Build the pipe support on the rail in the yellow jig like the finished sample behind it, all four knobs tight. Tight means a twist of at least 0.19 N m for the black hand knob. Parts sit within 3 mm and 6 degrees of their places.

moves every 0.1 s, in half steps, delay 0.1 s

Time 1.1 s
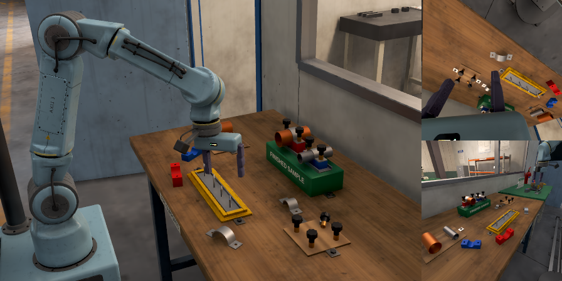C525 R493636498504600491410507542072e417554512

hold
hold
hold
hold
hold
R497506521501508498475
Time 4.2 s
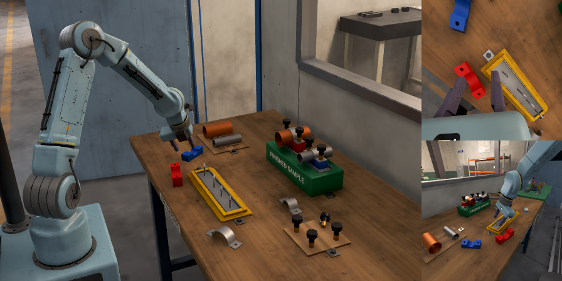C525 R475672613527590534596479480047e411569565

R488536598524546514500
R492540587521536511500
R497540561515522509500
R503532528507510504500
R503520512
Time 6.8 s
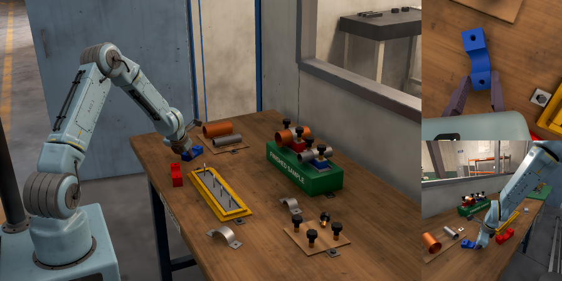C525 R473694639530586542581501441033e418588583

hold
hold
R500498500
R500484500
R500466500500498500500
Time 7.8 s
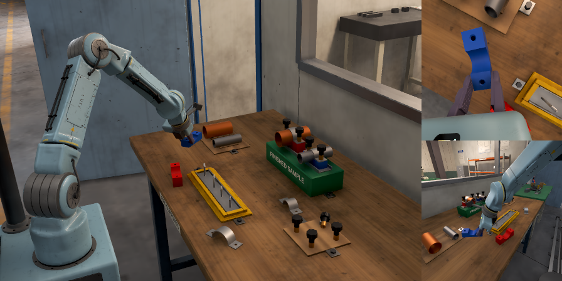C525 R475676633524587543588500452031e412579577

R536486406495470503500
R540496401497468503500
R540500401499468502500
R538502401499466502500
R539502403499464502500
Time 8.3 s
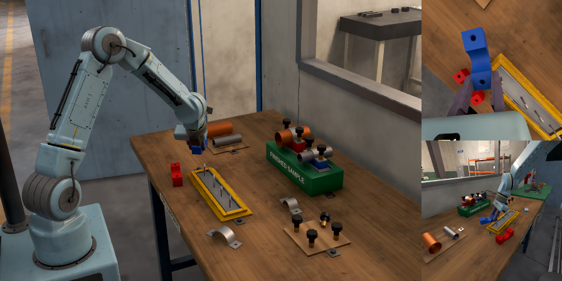C525 R486673607510588546598500479031e426571560

R539500403501466502500
R539500403502466501500
R539500403502466501500
R539500403502468501500
R539502403504470501500
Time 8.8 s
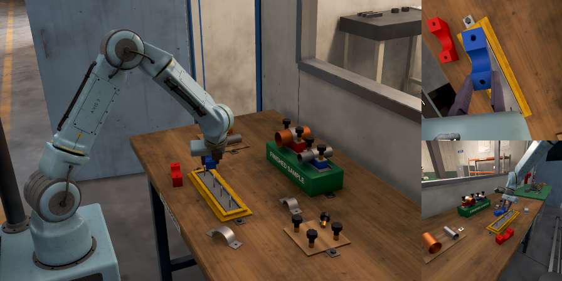C525 R496673580494588547599501512031e441571545

R539502403504472501500
R538506408504476501500
R536512414504482501500
R525522444502488499500
R510526477500494500500
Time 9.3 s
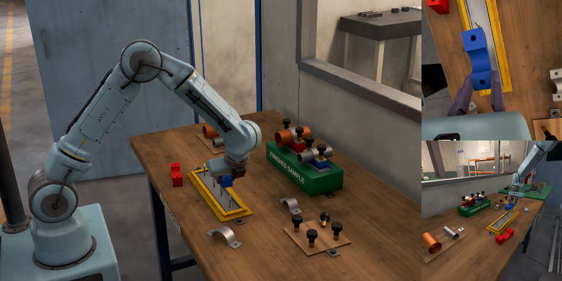C525 R506674557483586548595500533031e454575531

R502518493500496500500
R501508496
R499502498
hold
hold
hold
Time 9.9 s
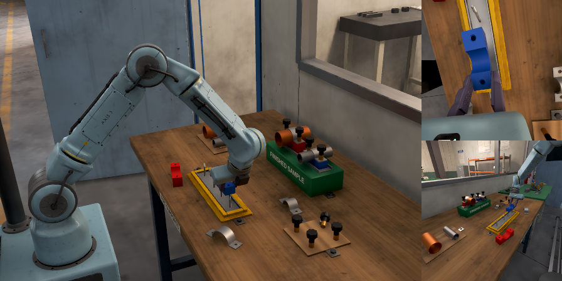C525 R507678554482586548593500536031e458578530

R502506499502502499500
R505512497
R503514497
R502516499
R500526500
R500534500
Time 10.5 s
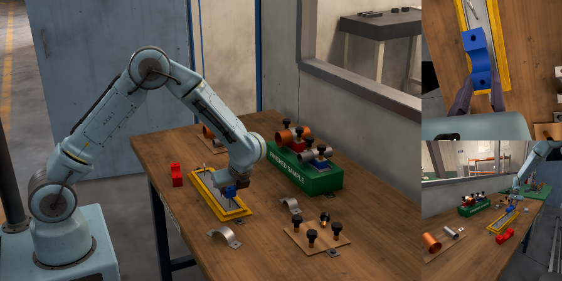C525 R508681553482586549594499535031e460580529

R498536501
R498534501
R500524500
R500512500
hold
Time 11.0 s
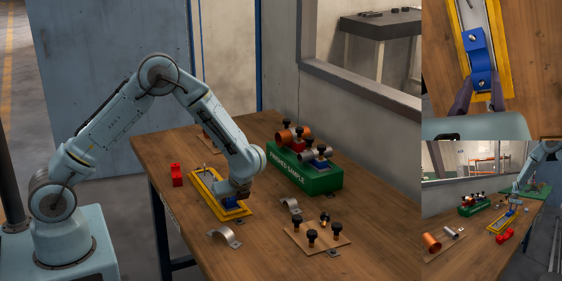C525 R508690553482585549594499535031e464584530

hold
R500500500500500500516
hold
hold
hold
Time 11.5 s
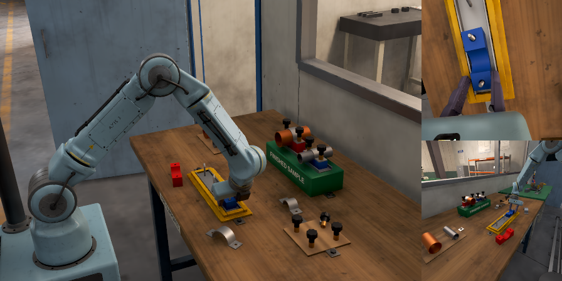C525 R508690553482585549594499535046e464584530

hold
hold
R504490499
R507468496
R507442496500502500500
R504420499498504501500
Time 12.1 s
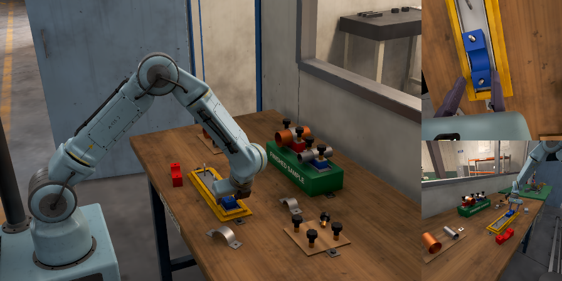C525 R509687553482585549594499535047e463583529

R485428521498506499500
R453466549498508499500
R429494570496510499500
R424504575496512499500
R424504575496512501500
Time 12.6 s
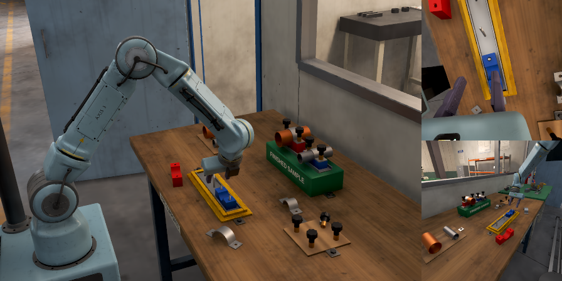C525 R502674560485587548595499530047e450572533

R424504573496510501500
R424504573498510499500
R424504573498512499500
R424508575498510499500e450490538
R429514570498508499500
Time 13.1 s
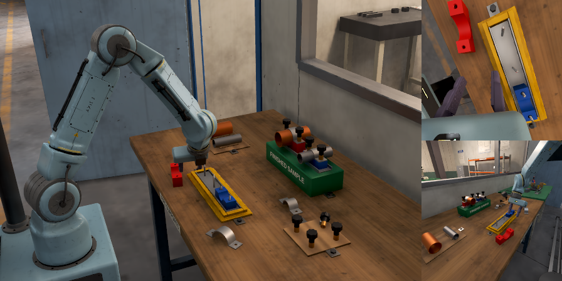C525 R479675583492588546598500518047e435567542

R447522557498506501500
R473530532
R493528512
R499516504
hold
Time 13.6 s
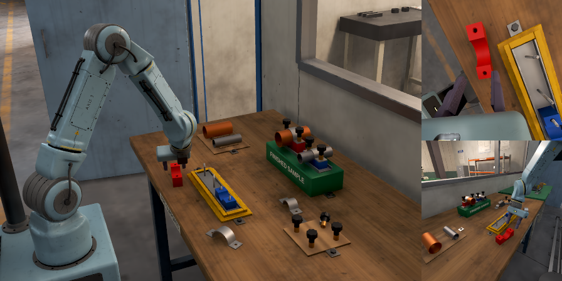C525 R468681595494589545599500514047e431568550

R500500500
hold
hold
R499514504
R498530507
R496542507
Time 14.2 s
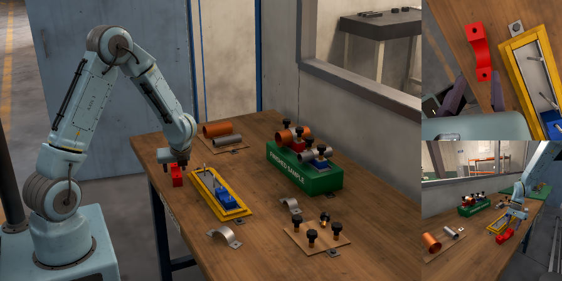C525 R467684596494589545599500514047e432569551

R496542507
R496534507
R499522504
R499510502
hold
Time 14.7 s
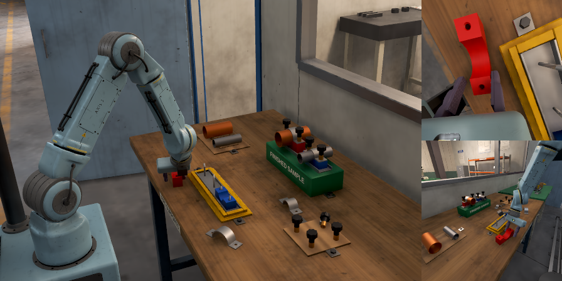C525 R466693597494589545599500514047e438575555

hold
hold
R500500500500500500460
R500500500500500500460
R500500500500500500460
R500500500500500500466
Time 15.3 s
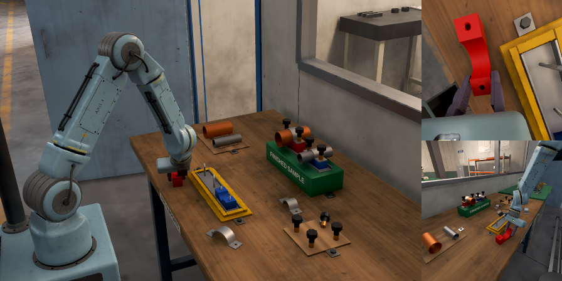C525 R466693597494589545599500514032e438575555

hold
hold
R502490499
R504472499
R517452494502496499500
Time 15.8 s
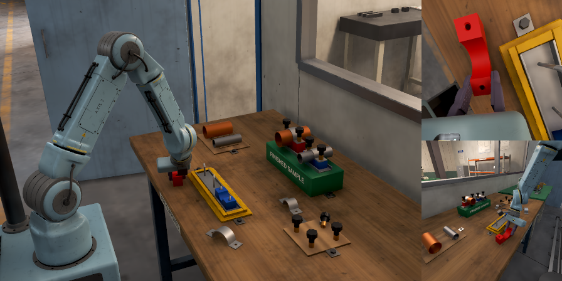C525 R467692597494589545599500514032e438574555

R538434486500490500500
R562428476498486501500
R576432468498482501500
R586450463500480500500
R591474462500480500500
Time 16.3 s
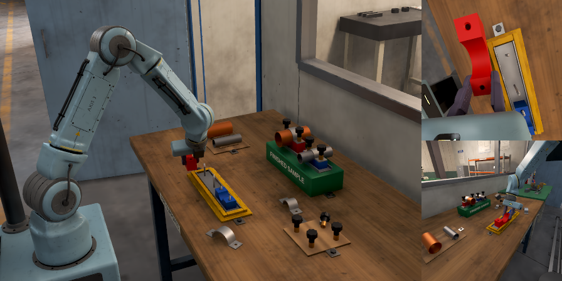C525 R481674591488589544597500526032e435569548

R577496470500486500500
R549512481500492500500
R523516492
R510510497
hold
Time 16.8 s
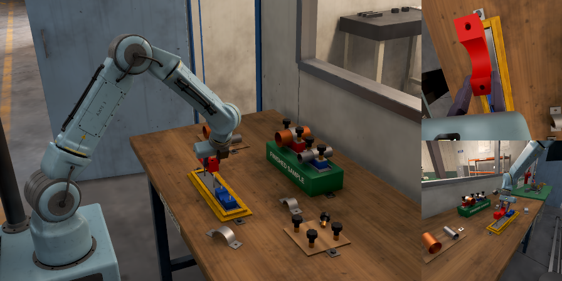C525 R496675585484589542594500535032e445575546

R500500500
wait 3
R500506500
R499514498502500499500
R499516498
R500516500
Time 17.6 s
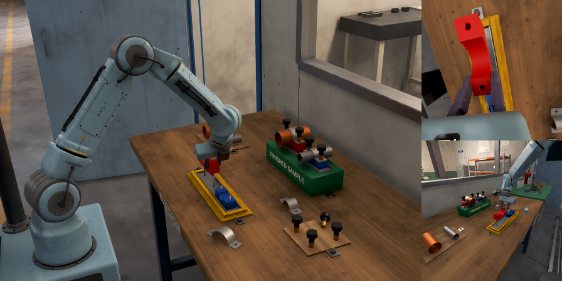C525 R496676585484589543594500535032e447575546

R499522502
R500530500
R500532500
R498532501
R500532500
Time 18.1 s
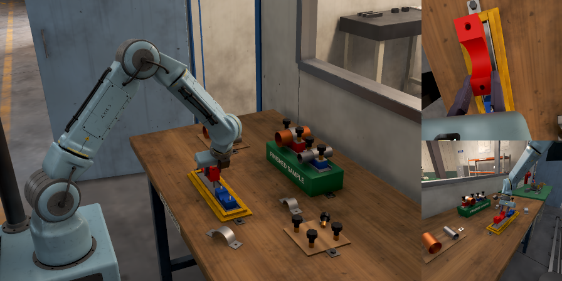C525 R496683585484589543594500535032e450579548

R500530500
R500520500
R500510500
hold
hold
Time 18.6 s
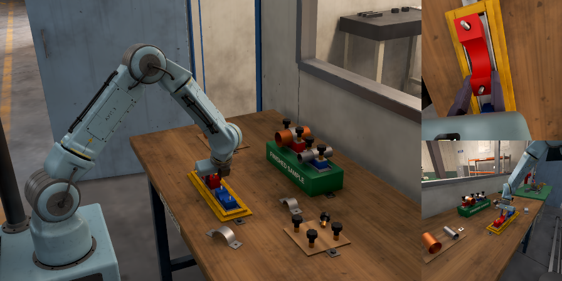C525 R496689585484589543594500535032e453582549

R500502500500500500537
hold
hold
hold
hold
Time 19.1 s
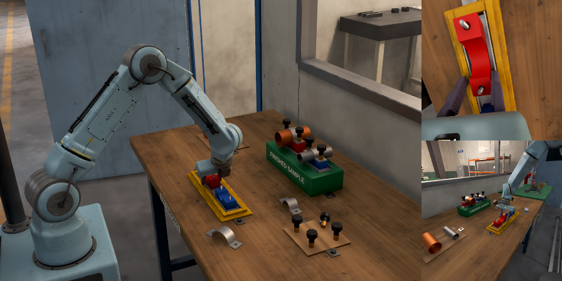C525 R496690585484589543594500535044e454582549

hold
R502488499
R503466497
R509444494502488491500
R512426491505466478500
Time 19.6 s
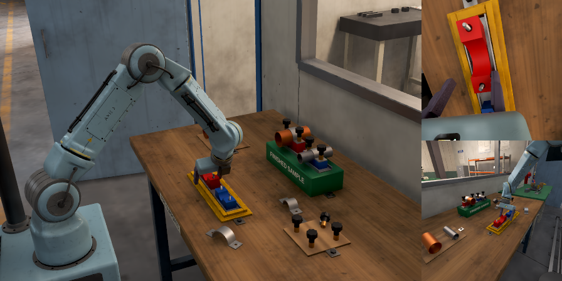C525 R496686585484589543594500535069e452580548

R514418492504450468500
R515424494503442462500
R510442508503440462500
R504460530503440464500
R498480548501440463500
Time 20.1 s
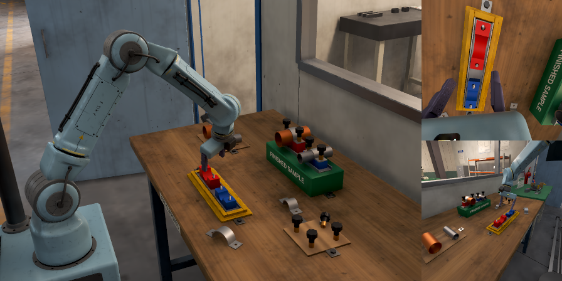C525 R500667584492591541565474571069e444571540

R496494557499440463500
R494502555497440464500
R495506553497440464500
R493504551495438464500
R493504551493438465500
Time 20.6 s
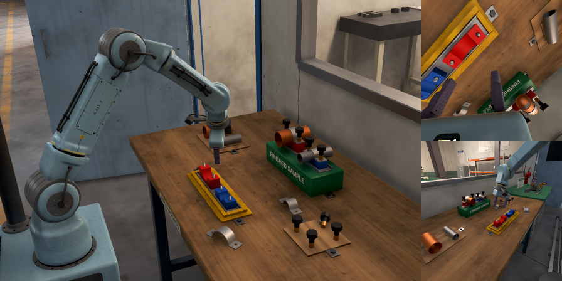C525 R499665598502593538504462592069e442571543

R495504551493438465500
R496504549493438465500
R494504547491438465500
R494504547488440468500
R496504547487440466500
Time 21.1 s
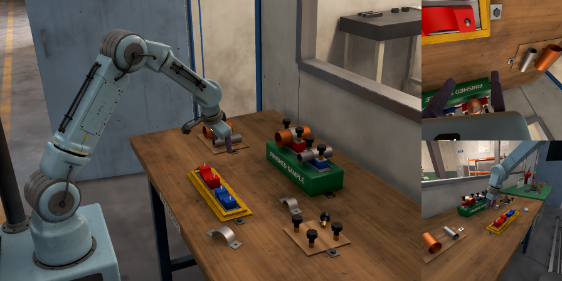C525 R497666610511593535446476580069e441573548

R496504547485440467500
R494502547485440467500
R494504547484440469500
R495504545482440470500
R495504545480440470500
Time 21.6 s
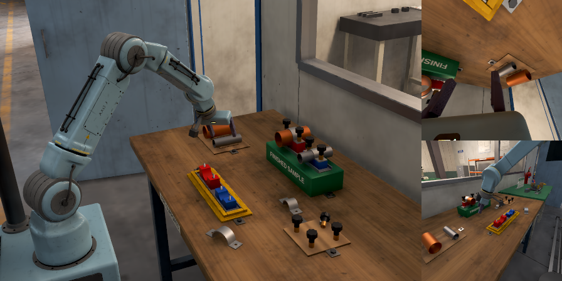C525 R495667625522592532406512531069e440576556

R496504547479440468500
R496504549477440469500
R494502547478442471500e487518536
R494502547476442473500
R494502549474442472500
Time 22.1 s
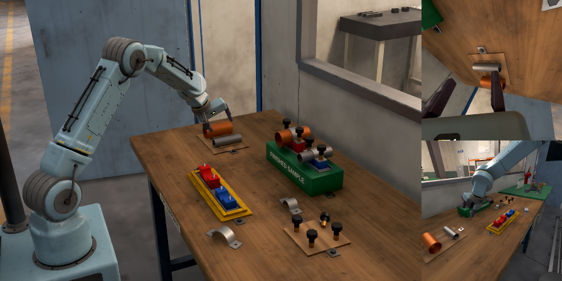C525 R494668638532591528413540470069e438581565

R495504551472442472500
R495504551472442472500
R495504553470442473500
R494504555470444473500
R492504558468444473500
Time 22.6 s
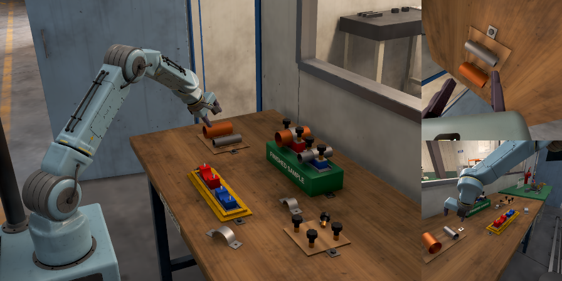C525 R492669652541588524456542421069e436589575

R491504562466442474500
R492504564464444474500
R491508568465446476500
R492514572465448476500
R499524558472458480500
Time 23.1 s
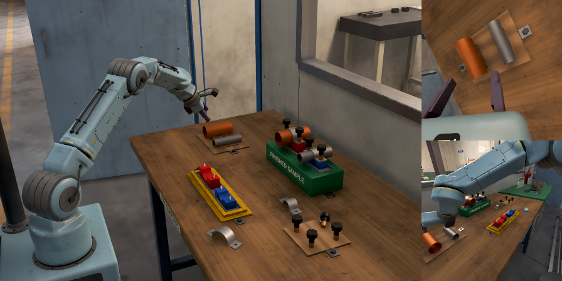C525 R490670669550584521514516402069e434602587

R504532532485476489500
R509526512493490496500
R505514505
hold
hold
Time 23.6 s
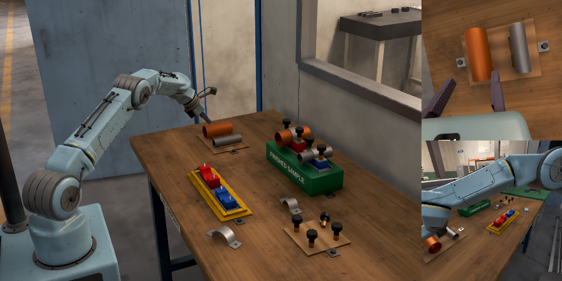C525 R491676678554582520535499406069e434615594

hold
hold
R504518501502502499500
R507540502
R512556505
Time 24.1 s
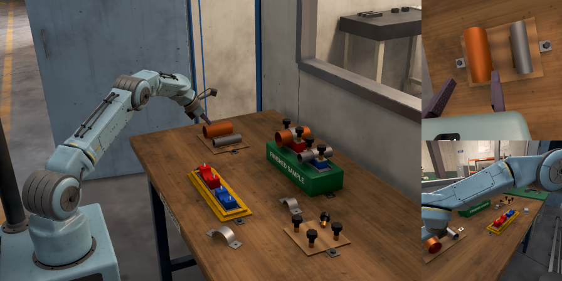C525 R491679678554582520534500406069e434616594

R515556509499500498500
R514544507
R507530504
R504514501
hold
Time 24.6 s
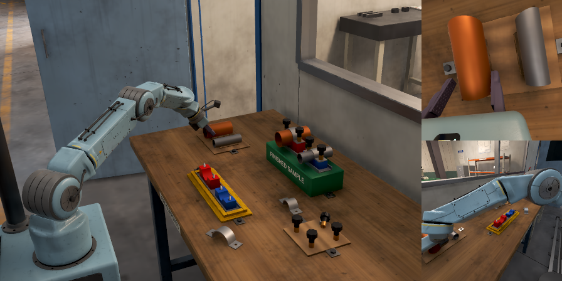C525 R494690679555581520534500406069e436626597

R500500500
hold
R500500500500500500460
R500500500500500500460
R500500500500500500460
R500500500500500500460
